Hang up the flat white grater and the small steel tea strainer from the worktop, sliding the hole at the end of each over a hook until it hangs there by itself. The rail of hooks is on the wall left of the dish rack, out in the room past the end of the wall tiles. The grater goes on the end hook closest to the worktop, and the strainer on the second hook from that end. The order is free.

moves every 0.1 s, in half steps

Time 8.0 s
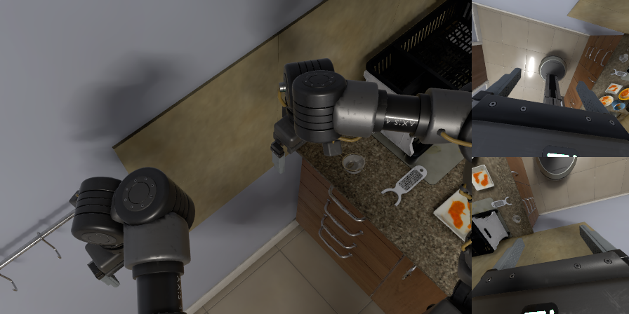C562 R520706366500600500423500437110e580643340 L449696311500600500577500563110e473642252

hold
R502504502500496500500
R505512507500492500497
R510526515500482498500
R515540526502470498497
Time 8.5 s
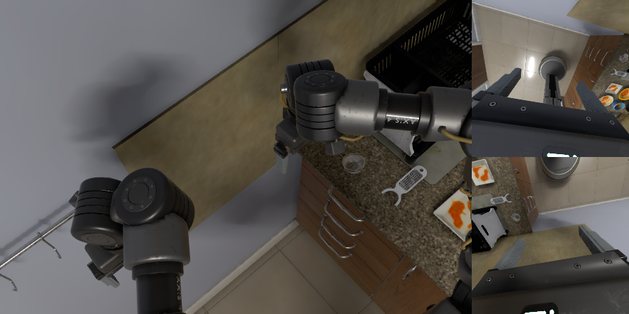C562 R521709368501600500428501431104e581643341 L449696311500600500577500563110e473642252

R520552533503462496500
R523558537505458497497
R523560537503456496500
R523558535503456496500
R523558535503456496500e517526541
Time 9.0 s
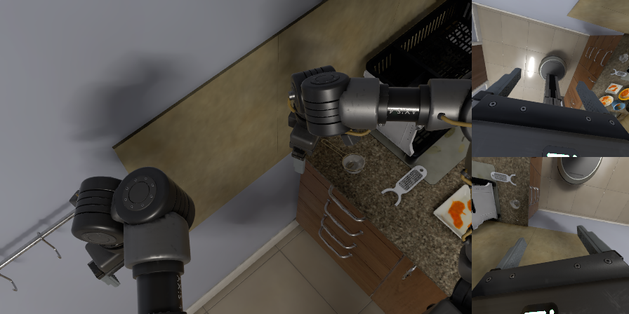C562 R527723377503600503456504410101e585648349 L449696311500600500577500563110e473642252

R521558535505456497495
R521560537505456497500e516532545
R523560537503456496497e516536545
R523558537503456496500
R521558537503456496500
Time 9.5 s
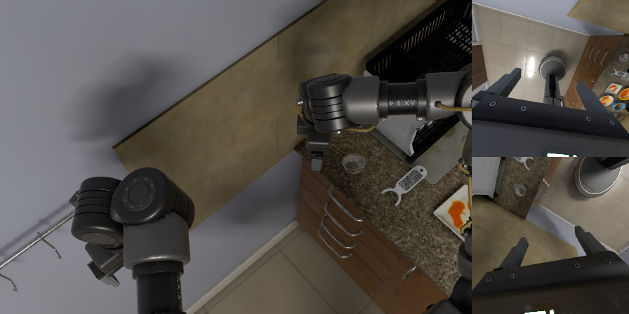C562 R532737386504600507491507401093e588655359 L449696311500600500577500563110e473642252

R521558537505458497500e513532536
R521560535505456497495e518544545
R521558537505456497500e520546545
R521560537503456496497e517544539
R523558537503458496500e516538532
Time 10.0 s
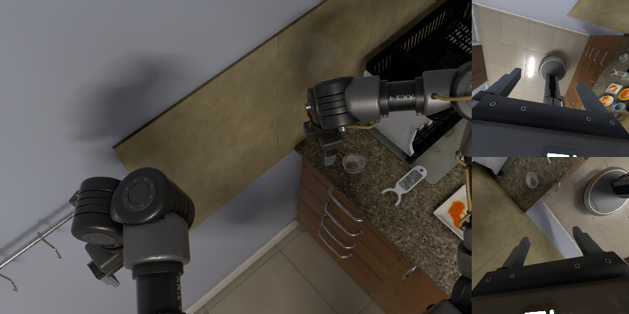C562 R537751394504599511527509404085e592664369 L449696311500600500577500563110e473641252

R523560537503456496497e518542533
R521558537505456497500e518542531
R519560537505456497500e521550535
R521558537503456496500e522552533
R521560537503456496495e525558536
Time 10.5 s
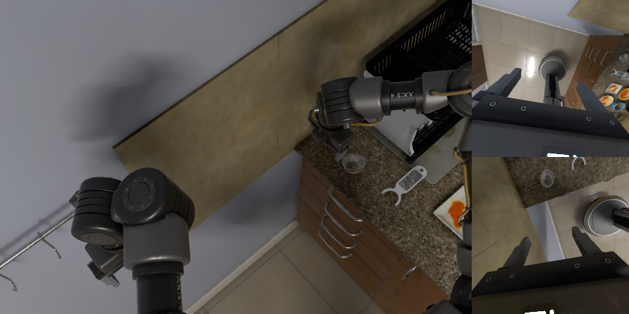C562 R542765403502599514560510420077e596675377 L449696311500600500577500563110e473642252

R521560537503456496500e524554530
R521560535505456497497e524552528
R521558535505456497500e523546521
R521558535505456497500e525554524
R519558537503456496500e525556522
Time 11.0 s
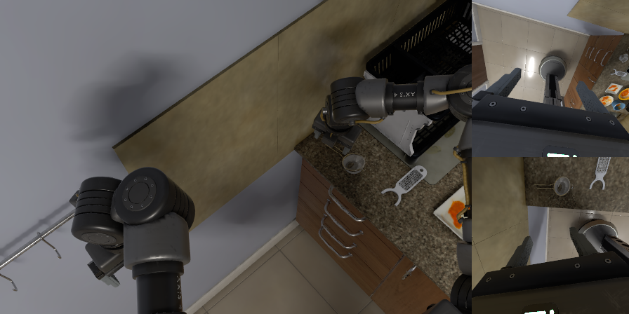C562 R547779412499599517584510447074e601688383 L449696311500600500577500563110e473642252

R519560537503456496495e525562522
R521560537503456496500e524556517
R521560535505456497497e524550513
R521558535505456497500e522556513
R519558535504456499500e523556511
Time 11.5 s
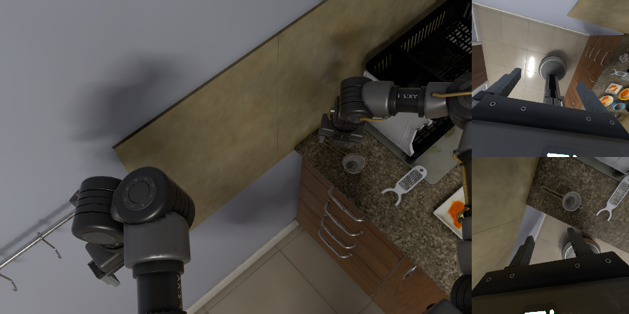C562 R551792420496598518597508477066e606701387 L449696311500600500577500563110e473642252

R521558535503456496500e521550509
R521558537503456496495e515542506
R521558537503456496500e511540506
R519560535505456497497e509544505
R519558535505456497500
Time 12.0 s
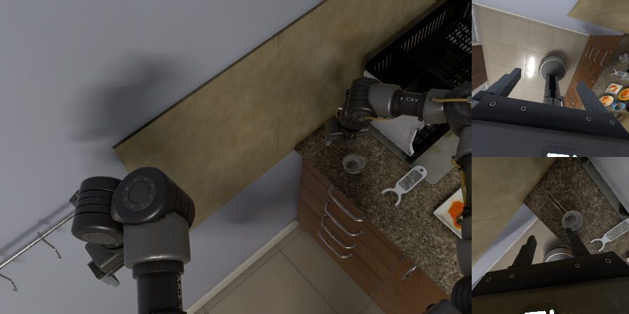C562 R556808429492598518598505517058e610712389 L449696311500600500577500563110e473642252

R519558535504456499497
R521558535502456498500
R521560535503456496500e499544504
R521558535505456497500e496546501
R520556533505458497497e494544501
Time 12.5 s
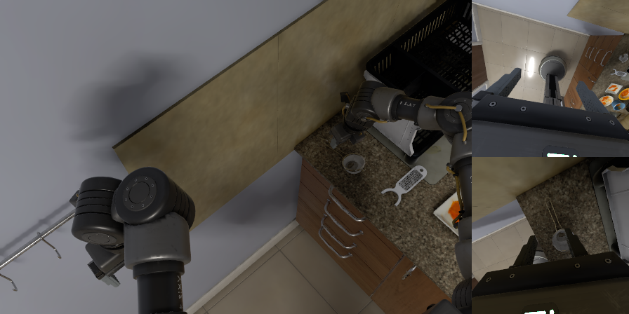C562 R561822438488598517586502551052e609722390 L449696311500600500577500563110e473642252

R516546528504466499500e494536501
R511534520502474498500
R505518511
R502506502500494500500
hold
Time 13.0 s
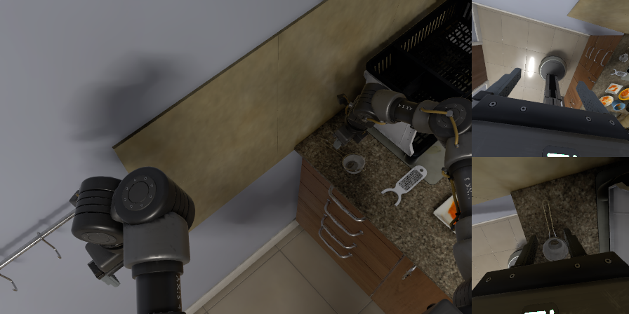C562 R563828441487598516577500563052e607727390 L449696311500600500577500563110e473641252

hold
hold
R497510506
R491526509
R484550516500500498500
R477568521
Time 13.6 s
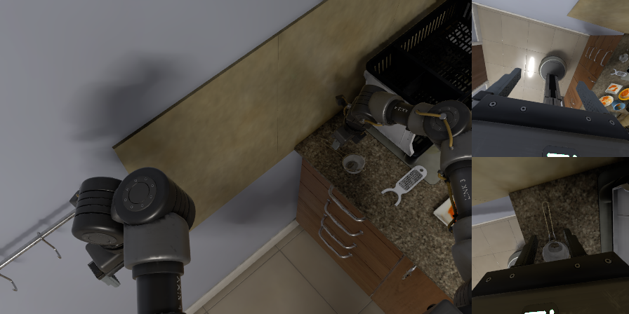C562 R562832443487598516578500563052e604731390 L449696311500600500577500563110e473641252

R477572523502498498500
R483564518
R490546511
R495534505
R499520504
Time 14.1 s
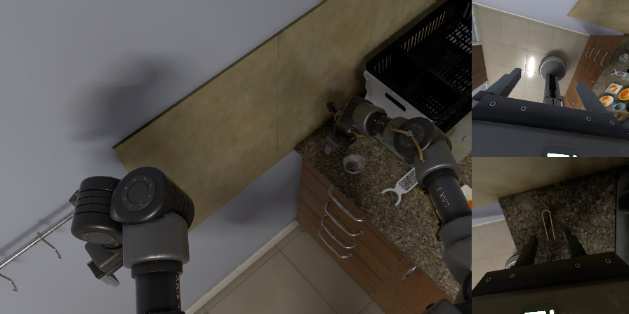C562 R558846447487598516577499564052e592743388 L449696311500600500577500563110e473641252

R500514502
hold
hold
R500500500
hold
hold
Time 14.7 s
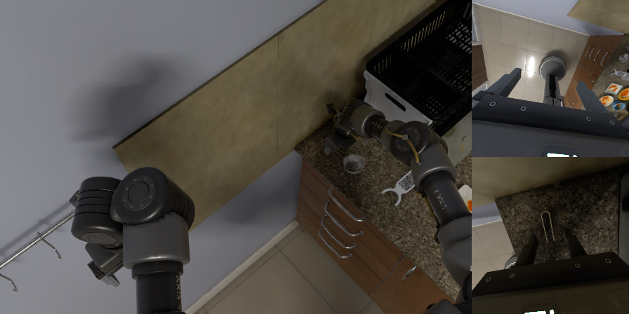C562 R558848447487598517577499564052e591745387 L449696311500600500577500563110e473641252

R500500500500500500460
R500500500500500500460
R500500500500500500460
hold
R500500498500500500463
hold
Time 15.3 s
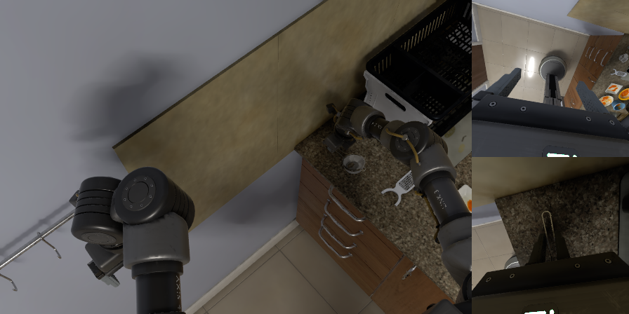C562 R558848447487598517577499564017e591745387 L449696311500600500577500563110e473641252

hold
R500498500
R500492500 L503500496
R502482498 L505500493
R501464492e531472508 L512498484e496490473
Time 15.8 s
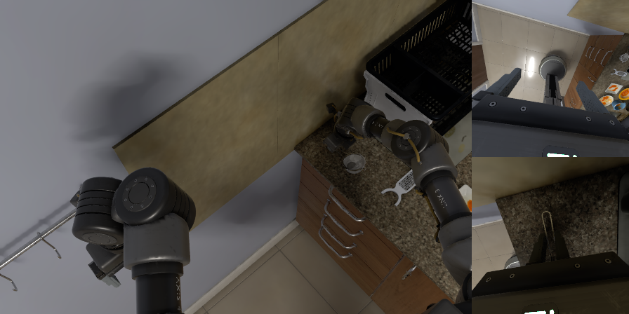C562 R558847447487598516577499564017e592744388 L449696311500600500578500563110e472641251

R500442486500500502500 L520498472e494484455
R485426474501498504500 L532498460e491480436
R466424457503494506500 L542498447e488478424
R440426439505490509500 L549498436e485480415
R425432431505488511500 L554500429e480484412
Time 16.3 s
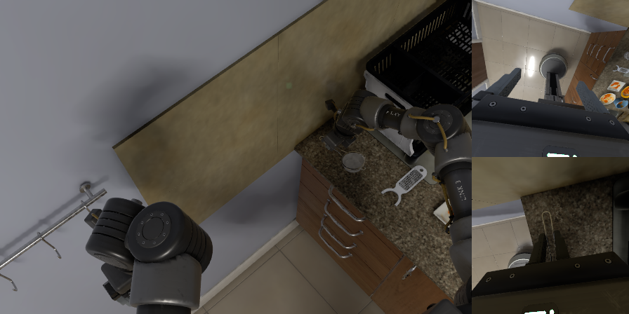C562 R554833441484597518576500565017e603732390 L456696303500600500577500563110e470637237

R417432428504486513500 L559500423e475492416
R415434426504486513500 L561500424e475496420
R415434426506486513500 L559500425e478500428
R417436426506488513500 L556500431e482502437
R417436426506488515500 L549500440e485502447
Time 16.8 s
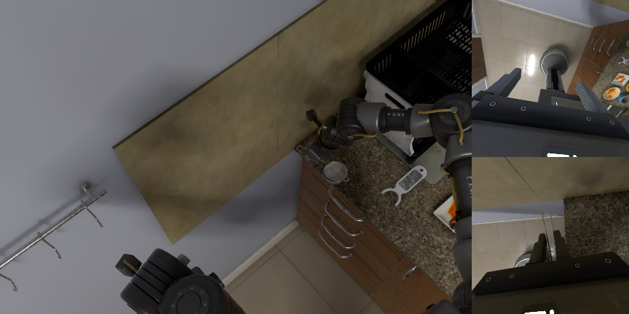C562 R533816422471594521567504574017e606724390 L471696284499600501577500563110e465636218

R415434426504486515500 L539500453e485504462
R415434426504486513500 L527500465e481506479
R415434426506486513500 L517500478e476510499
R417436426506488513500 L510500489e477510507
R417436426506486513500
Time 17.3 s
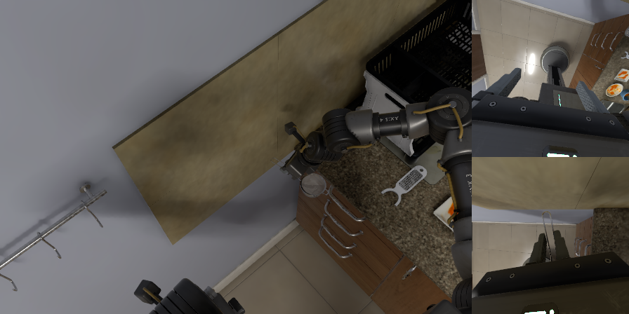C562 R514800405459588522558507581017e600717390 L477696276500600501577500563110e460637214

R417436426504486513500 L502500498
R417434426506486513500
R418432424506488513500
R419434426506488513500e439462488
R416432424506486513500e437462485
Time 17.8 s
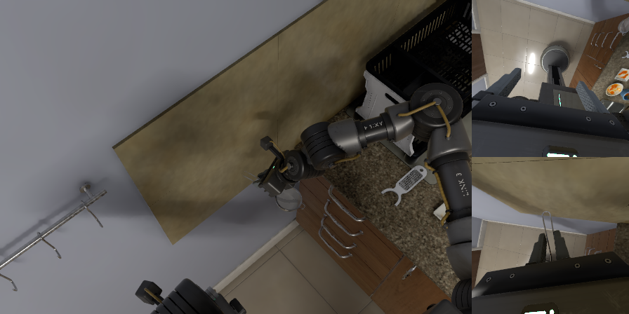C562 R494785387448582521549509587017e588710388 L478696276500600500577500563110e460638214

R417434426506486513500e436464483
R417434426506488513500e434468481
R417434426506488513500e433466477
R418434424506486513500e431466472 L500500500
R418432424506486513500e432466468
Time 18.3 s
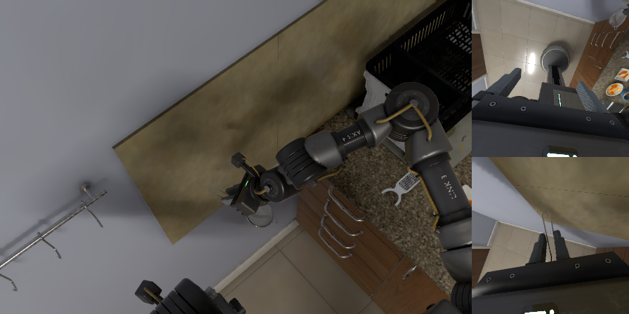C562 R475769370437576519538508592017e572702383 L477696276500600500577500563110e460638214

R418432424506486513500e434466467
R418432424506488515500e434468463
R419432424506488515500
R418432424506486513500
R419432424506486513500
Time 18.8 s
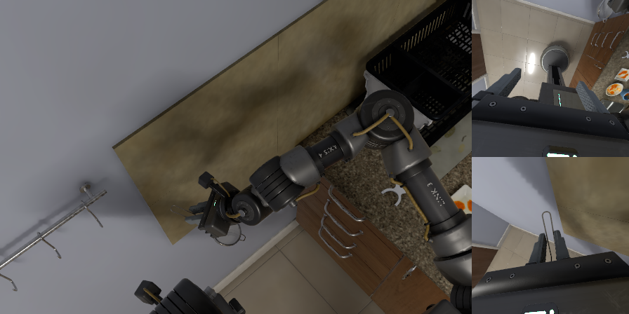C562 R455753352428567515527507596017e556694374 L477696276500600500577500563110e460638214

R419434424506488513500
R419434424506488515500
R419432424506488513500e443470444
R419432424506486513500e447470442
R420432422506486513500
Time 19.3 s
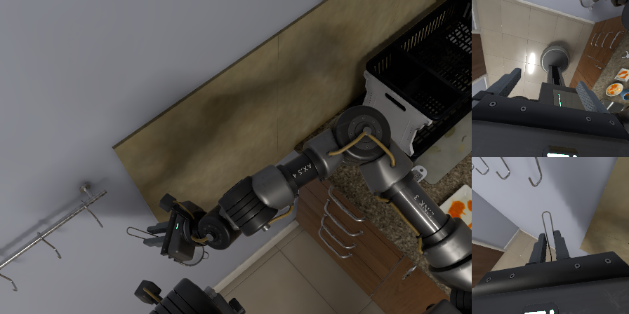C562 R436738334420559511516504599017e542688362 L477696276500600500577500563110e460638214

R419432424506486515500
R419432426506488515500
R422440439506490513500
R425452457505490511500
R431468487
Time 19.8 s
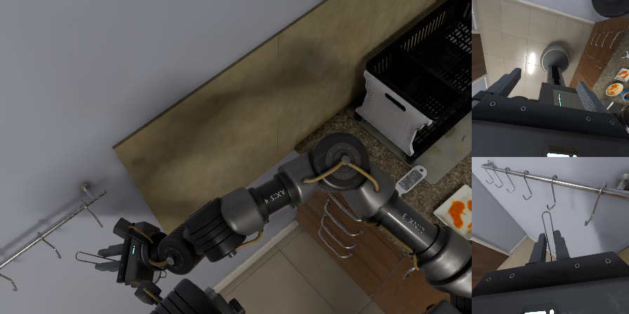C562 R417723318414550505506500600017e530685347 L477696276500600500577500563110e460638214

R438482512501496504500
R450494525
R464500527
R479500517
R493498507
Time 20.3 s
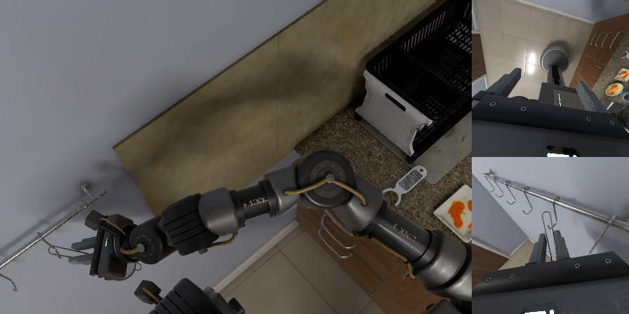C562 R406721322413549504504500600017e525688341 L477696276500600500577500563110e460638214

R500498500
hold
hold
R500502500
R500508500
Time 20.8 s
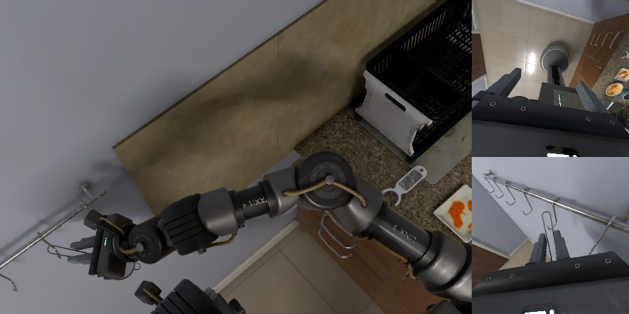C562 R406721322413548504505500600017e525688341 L477696276500600500577500563110e460638214

R499514496500500502500
R499520494499502504500
R499524494
R501524496499500504500
R500520498500500502500
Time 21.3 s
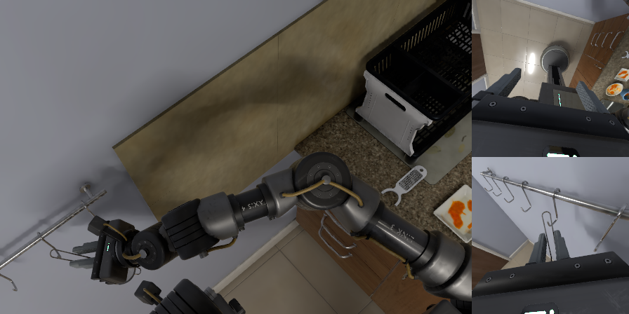C562 R405725321412547504505500600017e524691342 L477696276500600500577500563110e460638214

R500518500
R500516500
R500516498500500502500
R498516500501500506500
R498520500501498510500
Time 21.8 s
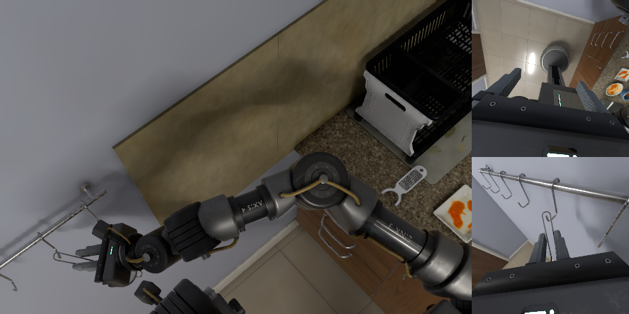C562 R405730321411545505506500600017e524694344 L477696276500600500577500563110e460638214

R496522501502498518500
R494520503501498524500
R491520505502498533500
R490518503501496538500
R488518502501496540500e505560525
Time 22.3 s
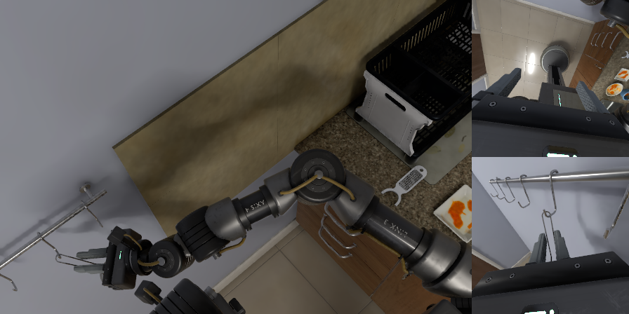C562 R404734321404529504504500600017e525704351 L477696276500600500577500563110e460638214

R487514504501496540500e496562514
R485512504501496540500e488566500
R483512506500496542500e485572494
R481510505500496542500
R481508505500496542500
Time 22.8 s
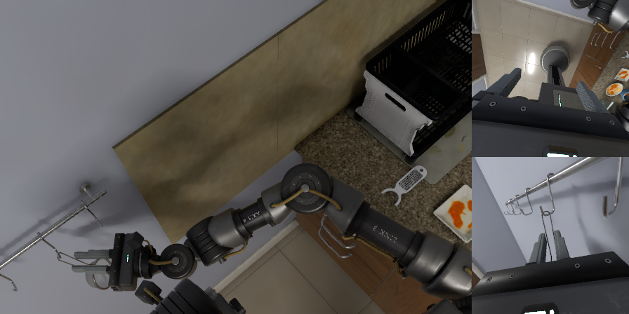C562 R400737322400492501500501600017e523720351 L477696276500600500577500563110e459637214

R481506505501496540500e475592458
R483504506501496538500e478602453
R487504504500498528500
R494504503500500518500
R498502502499500508500
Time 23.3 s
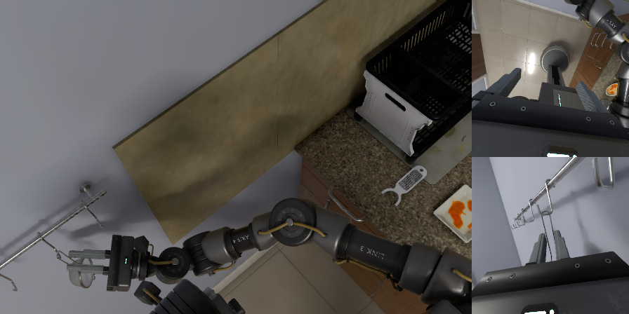C562 R396738323406466498498501600017e518739341 L477696276500600500577500563110e460638214

hold
R500502502500500500500
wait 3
R500500500500500500500
hold
hold
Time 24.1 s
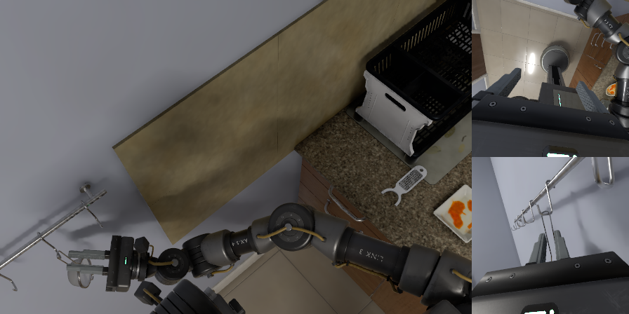C562 R396738323407464498498501600017e517740340 L477696276500600500577500563110e460638214

hold
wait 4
R500500500500500500523
hold
hold
hold
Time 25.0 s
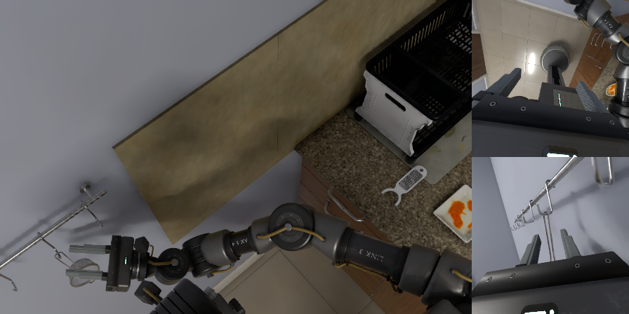C562 R396738324407464498498501600040e517740340 L477696276500600500577500563110e460638214

hold
hold
hold
hold
hold
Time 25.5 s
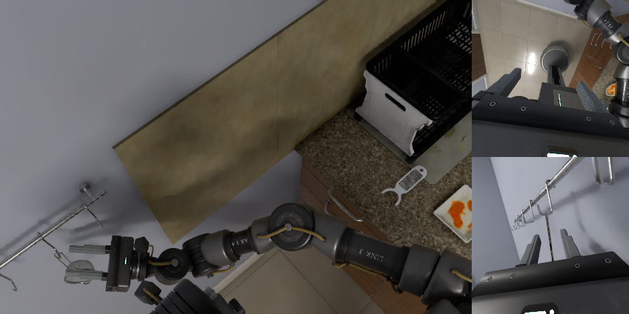C562 R396738323407464498498501600040e517740340 L477696276500600500577500563110e460638214

hold
R512504502
R528510502e518506529
R552518503e532510549
R572524504e542508560
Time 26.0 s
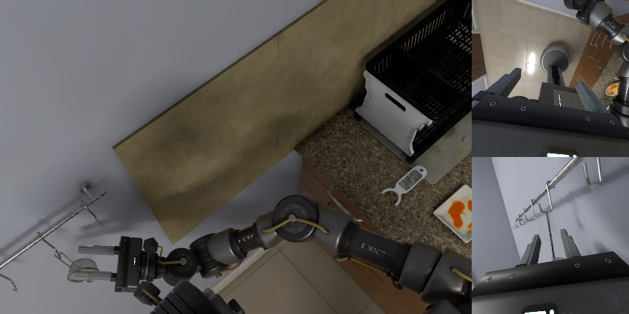C562 R402740324406465499498501600040e520741344 L477696276500600500577500563110e460638214

R590530506498498498500e549502569
R600536508495496495500
R603538514488492486500
R602542520479486479500
R601540526473484474500e581466584
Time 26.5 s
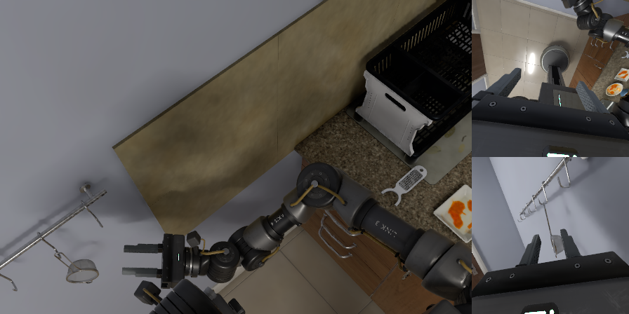C562 R425749327404474496493511599040e534740362 L477696276500600500577500563110e460638214

R601542528472482472500
R601542528472482472500
R601542528472482470500e607486571
R603544528470484470500
R605544530472488470500
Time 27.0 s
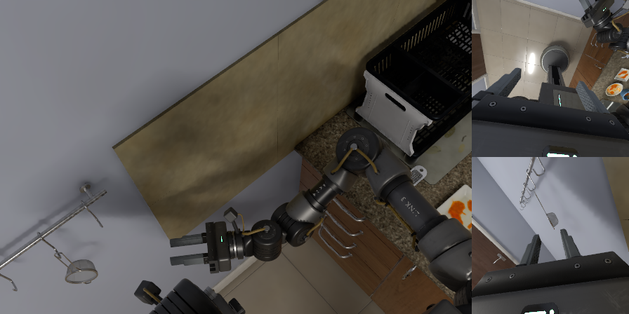C562 R449759333401495487486536592040e557734379 L477696276500600500577500563110e460638214

R606546535472494468500e609482547
R606546537474498468500e614484540
R608548537474502466500 Le502500500
R612548539474504466500e613478528
R611548541475510464500e618484520
